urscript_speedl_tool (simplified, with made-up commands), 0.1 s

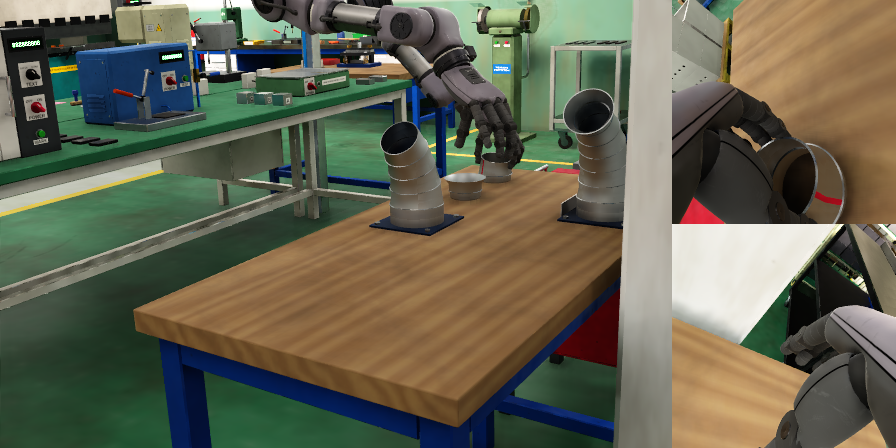R 242 270 1380, 0 100 0, 62 0 -78, 96, tips 15 -12 123, 26 105 124, 5 106 125, -16 106 122, -40 102 103. L 378 433 2005, -8 98 17, -95 -13 28, 67, tips 15 -5 125, 24 -85 125, 5 -89 125, -14 -83 122, -35 -81 110. Base. Camera 485, -1 28 96, 100 5 0

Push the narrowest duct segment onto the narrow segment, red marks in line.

right: speedl(in_tool([0.000, 0.000, 0.000, 0.00, 0.00, 0.00]), a=5)
right: rq_move(0)
right: set_thumb([0.000, 0.000, 0.000])
right: set_index([0.000, 0.000, 0.000])
right: set_middle([0.000, 0.000, 0.000])
right: set_ring([0.000, 0.000, 0.000])
right: set_little([0.000, 0.000, 0.000])
left: speedl(in_tool([-0.004, 0.004, -0.038, 0.00, 0.00, 0.00]), a=5)
left: rq_move(117)
left: set_thumb([0.000, 0.000, 0.000])
left: set_index([0.000, 0.000, 0.000])
left: set_middle([0.000, 0.000, 0.000])
left: set_ring([0.000, 0.000, 0.000])
left: set_little([0.000, 0.000, 0.000])
set_base([0.000, 0.000, 0.00])
